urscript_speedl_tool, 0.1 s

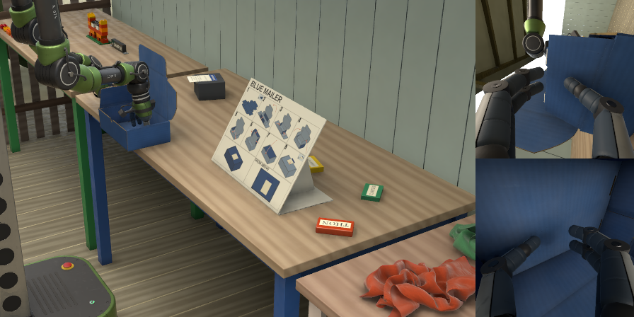R -342 961 2345, -16 85 50, -52 -50 69, 40, tips 0 -29 146, 12 27 147, -12 28 147. L -453 862 2473, 50 -23 -83, 11 97 -20, 28, tips 0 22 145, 12 -23 146, -12 -23 147. Base. Camera 995, 0 42 91, 100 0 0

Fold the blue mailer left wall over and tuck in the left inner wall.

speedl(in_tool([0.000, 0.000, 0.000, 0.00, 0.00, 0.00]), a=5) # right
rq_move(120) # right
set_thumb([0.000, 0.000, 0.000]) # right
set_index([0.000, 0.000, 0.000]) # right
set_middle([0.000, 0.000, 0.000]) # right
speedl(in_tool([-0.003, 0.119, -0.018, -0.72, -0.01, 0.00]), a=5) # left
rq_move(195) # left
set_thumb([0.000, 0.000, 0.000]) # left
set_index([0.000, 0.000, 0.000]) # left
set_middle([0.000, 0.000, 0.000]) # left
set_base([0.000, 0.000, 0.00])
